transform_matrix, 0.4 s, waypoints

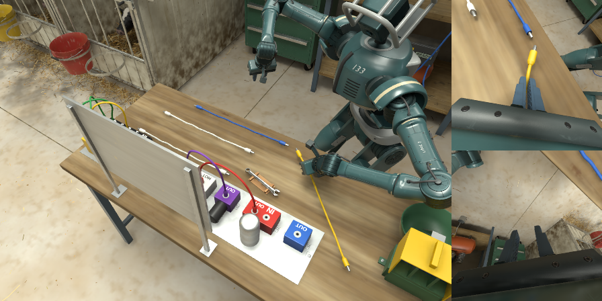R 402 -225 992, 1 -42 -91, 100 1 1, 30. L 319 190 864, 9 -66 -74, -99 -15 1, 5. Base. Camera 715 920 1889, -8 -65 -76, -98 19 -6
right matrix: -0.004 1.000 0.008 0.402 0.906 0.007 -0.423 -0.225 -0.423 0.005 -0.906 0.992; gripper: 0.030
left matrix: 0.114 -0.989 0.093 0.319 -0.733 -0.147 -0.664 0.190 0.671 0.008 -0.742 0.864; gripper: 0.005
base: 0.000 0.000 0.000

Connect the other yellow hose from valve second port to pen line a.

right matrix: -0.005 1.000 0.007 0.403 0.906 0.007 -0.423 -0.225 -0.423 0.004 -0.906 0.992
left matrix: 0.085 -0.994 0.074 0.313 -0.734 -0.113 -0.670 0.157 0.674 0.003 -0.739 0.842; gripper: 0.000
